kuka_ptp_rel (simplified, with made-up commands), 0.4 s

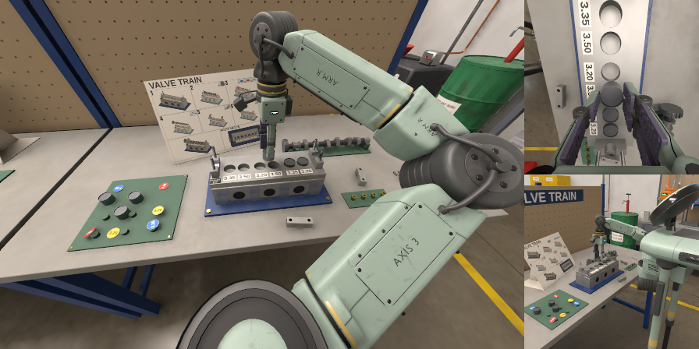R joints 69 110 -64 105 -62 108 -45, 634 -78 170, 0 1 -100, 100 0 0, 34. Torso joints 589. Base. Head -7 45. Camera 237 -10 461, 70 -9 -70, -12 -99 0

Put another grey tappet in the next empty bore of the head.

PTP_REL {A1 1.73, A2 -1.86, A3 -1.12, A4 1.94, A5 -1.70, A6 -1.08, A7 -0.96}
GRIP(29.9)
